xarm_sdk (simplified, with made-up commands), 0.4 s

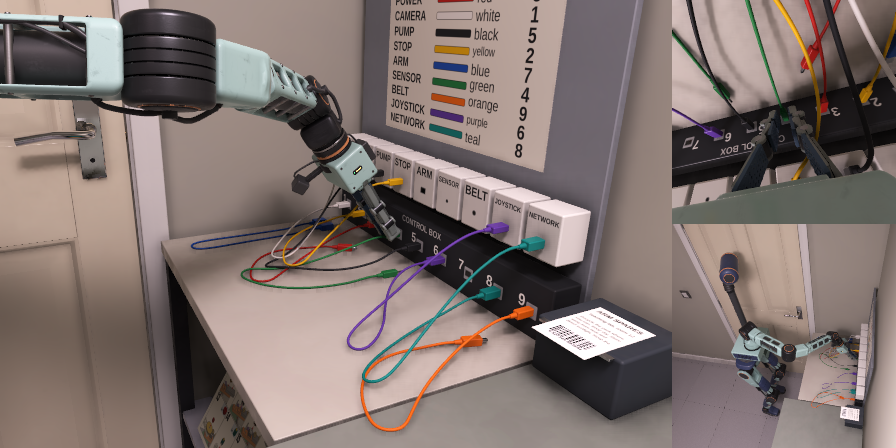R 770 97 58, 58 0 -82, -1 100 0, 18. Base. Camera 249 -744 405, 42 84 -33, 90 -44 1
arm.set_servo_cartesian([769.7, 97.3, 58.5, -179.9, 35.3, -179.4])
arm.set_gripper_position(111)
base.move(0.0, 0.0, 0.0)

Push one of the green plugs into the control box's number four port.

arm.set_servo_cartesian([759.1, 85.1, 75.5, -179.9, 35.2, -179.4])
